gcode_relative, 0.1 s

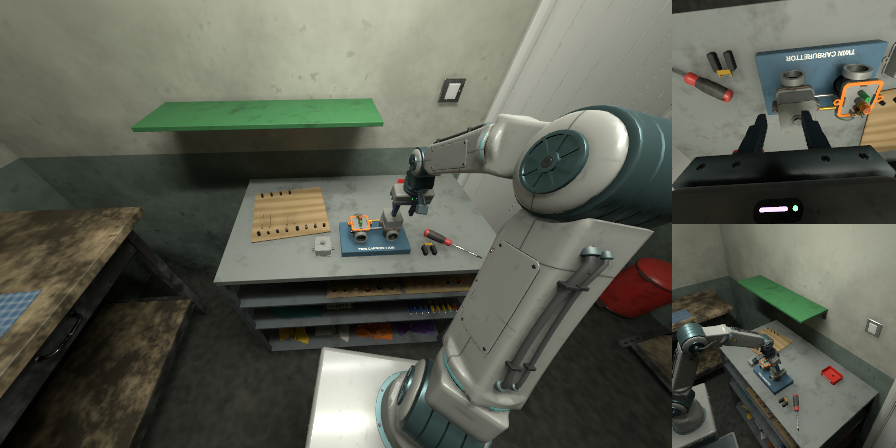R 565 15 170, 24 5 -97, -18 98 0, 45. Camera 3 161 671, 69 9 -72, 13 -99 0

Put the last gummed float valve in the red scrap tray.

G91 G1 X3.0 Y26.9 Z2.6 A0.3 B-3.1 C0.0 S43.8
